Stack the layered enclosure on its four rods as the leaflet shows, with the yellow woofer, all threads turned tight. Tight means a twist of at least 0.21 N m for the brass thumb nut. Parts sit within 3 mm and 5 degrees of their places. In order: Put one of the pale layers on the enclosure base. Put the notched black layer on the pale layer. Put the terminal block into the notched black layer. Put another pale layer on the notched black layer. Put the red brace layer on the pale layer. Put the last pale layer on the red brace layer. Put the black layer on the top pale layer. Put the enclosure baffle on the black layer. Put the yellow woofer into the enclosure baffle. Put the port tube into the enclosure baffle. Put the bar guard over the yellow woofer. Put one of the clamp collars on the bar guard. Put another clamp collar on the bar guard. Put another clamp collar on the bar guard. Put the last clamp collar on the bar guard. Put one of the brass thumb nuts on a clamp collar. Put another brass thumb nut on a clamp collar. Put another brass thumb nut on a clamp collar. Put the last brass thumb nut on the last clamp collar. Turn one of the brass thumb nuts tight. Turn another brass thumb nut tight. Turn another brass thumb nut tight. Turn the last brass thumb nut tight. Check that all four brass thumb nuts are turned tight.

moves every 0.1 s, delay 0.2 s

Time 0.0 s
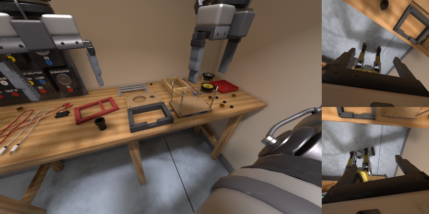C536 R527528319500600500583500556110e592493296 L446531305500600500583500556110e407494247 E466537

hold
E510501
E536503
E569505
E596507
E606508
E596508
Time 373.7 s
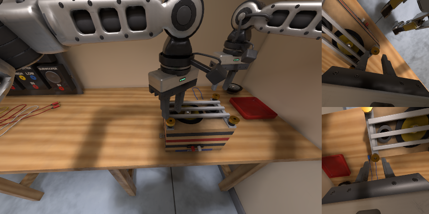C539 R553557343500600500401500488036e596506286 L504557308500600500420500439036e432507301 E500540

R500517501500504500500 L500516501500496500500
R500513500500503500500 L499513500500496500500
L500507500
R500501500 L500502500
hold
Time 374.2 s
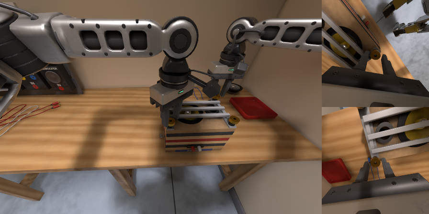C539 R553564343500600500400500495036e597509286 L503564308500600500425500434036e432510302 E500540

R500500500500500500464 L500500500500500500463
hold
hold
R500500500
R500500500500503500500 L500500500500503500500
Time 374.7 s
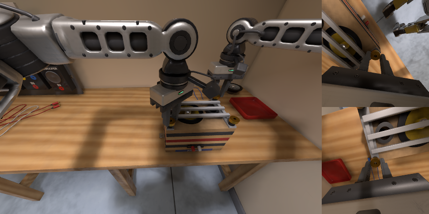C539 R553564343500600500400500495028e597509286 L503564308500600500425500434027e432510302 E500540

R500500500500517500500 L500500500500518500500
R500500500500533500500 L500500500500533500500e500503501
R500500500500541500500 L500500500500540500500
R500500500500542500500e498494499 L500500500500541500500
R500500500500542500500 L500500500500542500500
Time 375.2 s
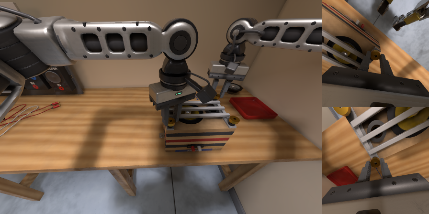C539 R553564343500600500406500535026e597509286 L503564308500600500405500469026e432512303 E500540

R500500500500542500500 L500500500500543500500
R500500500500543501500 L500500500500543500500e500505501
R500500500500543501500e497493499 L500500500500542500500
R500500500500543500500 L499500500500542500500
R500500500500540500500 L499500500500539500500
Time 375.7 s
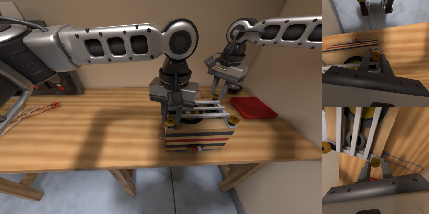C539 R553564343500600500458500591029e596505285 L504564308500600500411500546027e432516304 E500540

R499500500500525500500 L499500500500525500500
hold
R500500501500502500500
hold
R500500501500501500510 L499500500500501500510
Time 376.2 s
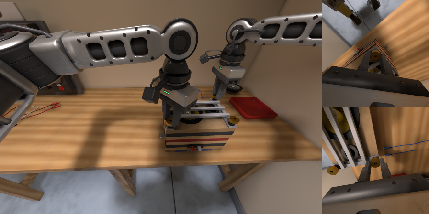C539 R553564344500600500494500600027e595504285 L504564308500600500434500575028e432518304 E500540

L499500500500501500508
hold
hold
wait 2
R500495499 L500496500
R501490498500498500500 L500491501500498500500
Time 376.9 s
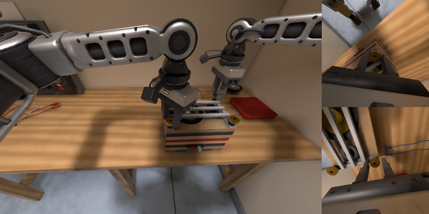C539 R553564344500600500495500600037e595504285 L503564308500600500434500575036e432518304 E500540

R505485493500490500500 L497486506500490500500
R509482486500478500500 L493483511500480500500
R515482476500464500500 L488483519500466500500e491486495
R518484468500452500500 L484486526500454501500e489485494
R514488464499447500500 L484489529500448500500
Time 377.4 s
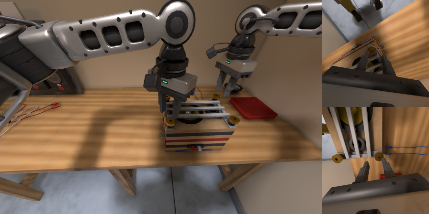C539 R557556337500600500463500593037e601503279 L500557313500600500415500552036e430513303 E500540

R506492463499446500500 L488491530500447500500
R496497463500445500500e515506482 L495494530500447500500
R488501463500447500500e511504486 L504497530500447501500e515492499
R486504467499454500500e507504492 L511500530500448501500e523493500
R487506475499463500500 L515502530501449500500e526496501
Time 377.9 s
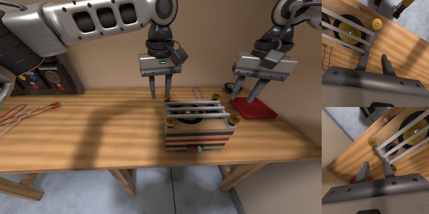C539 R558553317500600501402500518037e611506268 L496553329500600499410500456036e431509302 E500540

R492507486500478500500 L514505526501456500500
R497505495500492500500 L511506520501465500500
R499503499 L506506511500480500500
L502505504500493500500
hold
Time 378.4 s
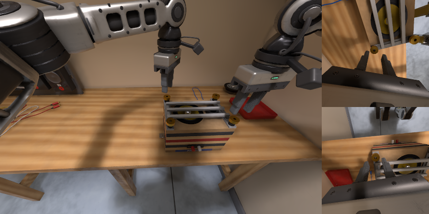C539 R555556310500600500402500482037e612508267 L502555341500600500461500408036e442509302 E500540

L501501500501500500500
hold
L500500500500500500500
hold
R500503500 L500503499500499500500
R500507500 L500507499500498500500
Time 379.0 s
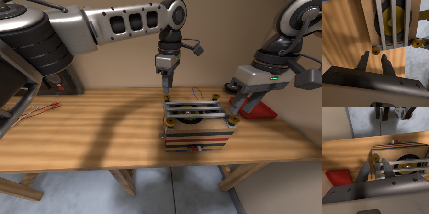C539 R555556310500600500402500482037e612508267 L502556342500600500463500407036e442510303 E500540

R500513500 L499513500500497500500
R500518500 L499518500500496500500
R500517500 L499517500500496500500
R500512500 L500512500500497500500
R500506500 L500506500
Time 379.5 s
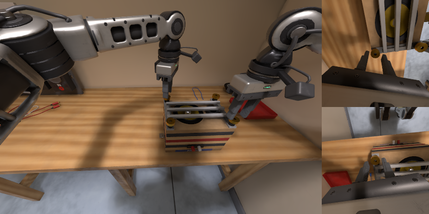C539 R555563310500600500402500482037e613511268 L502563341500600500468500405036e441513304 E500540

R500502500 L500502500500499500500
hold
R500500500500500500463 L500500500500500500464
hold
hold
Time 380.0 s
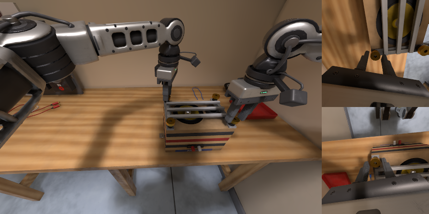C539 R555564310500600500402500482026e613511268 L502564341500600500470500405034e441514304 E500540

hold
R500500500500503500500 L500500500500503500500
R500500500500518500500 L500500500500517500500e500498499
R500500500500534500500 L500500500500533500500
R500500500500541500500 L500500500500542500500
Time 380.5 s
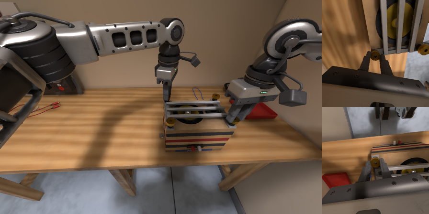C539 R555564310500600500400500492026e613511268 L502564341500600500461500408026e441513304 E500540

R500500500500543500500e499494498 L500500500500543500500
R500500500500543500500 L500500500500543500500
R500500500500543500500 L500500500500543500500e501501501
R500500501500543500500 L500500500500543500500
R500500500500542500500 L500500500500542500500
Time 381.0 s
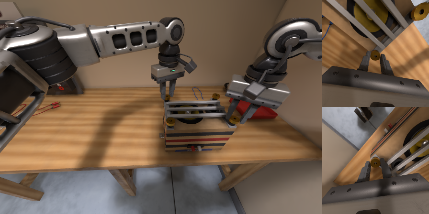C539 R555564310500600500424500564028e613509267 L502564341500600500407500462027e441515304 E500540

R500500500500542501500e499495498 L500500500500542500500
R500500501500540501500 L500500500500540500500
R500500500500525500500 L500500500500526500500
R500500500500510500500
hold
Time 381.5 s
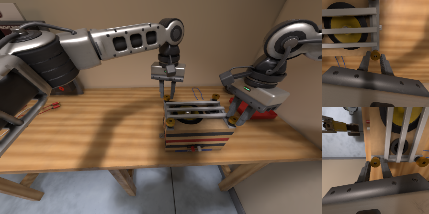C539 R555565310500600500480500598028e612507267 L502565341500600500404500529028e440518305 E500540

hold
R500500500500500500510 L500500500500500500510
R500500500500500500508 L500500500500500500508
hold
hold
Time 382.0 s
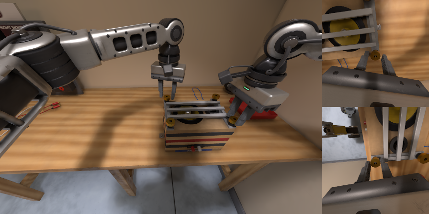C539 R555565310500600500483500598037e612507266 L502565341500600500405500530037e440518305 E500540

hold
hold
R500494500 L500495500
R502487499500499500534 L498487499500499500534
R507478496500496500500 L493478496500496500500e494486496
R514471492500492500500 L486471492500492500500e486482494
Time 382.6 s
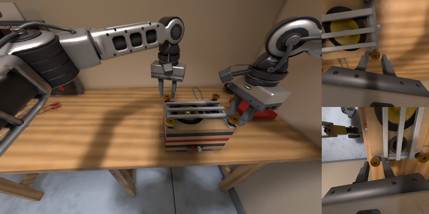C539 R555562310500600500482500598036e612507266 L502562341500600500404500530052e440516304 E500540

R524468487500487500500 L476468486500487500500e475482493
R532470483500482500500 L468469482500482500500e466483491
R535472480500480499500 L464472480500480500500e463485489
R535475480500480499500 L465475480499481500500e466487488
R527481485500485500500 L473481485499485500500
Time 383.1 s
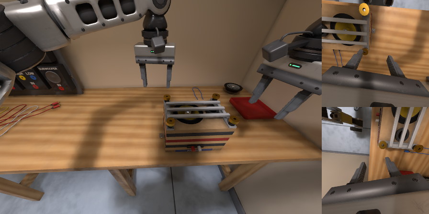C539 R569546302500600500457500590070e619510254 L488546333500600501400500503069e426507300 E500540

R518488491499490500500 L483488491500490501500
R509495496499495499500 L492495496500495501500
hold
hold
hold
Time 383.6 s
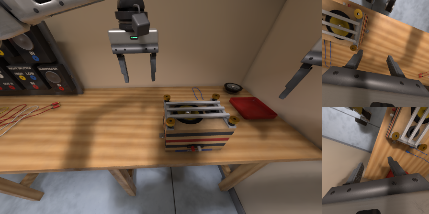C539 R577540298500600500442500582070e622514249 L480540329500600500401500487069e418504297 E500540

hold
hold
hold
hold
hold
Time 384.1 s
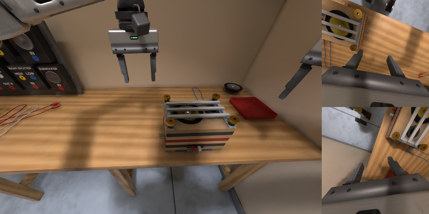C539 R577540298500600500443500582070e622514249 L480540329500600500401500487069e418504297 E500540

hold
hold
hold
hold
hold
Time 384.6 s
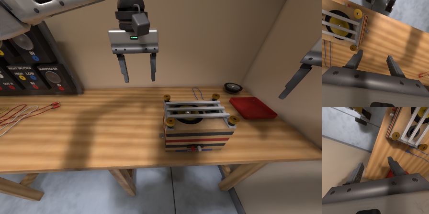C539 R577540298500600500443500582070e622514249 L480540329500600500401500487069e418504297 E500540

done
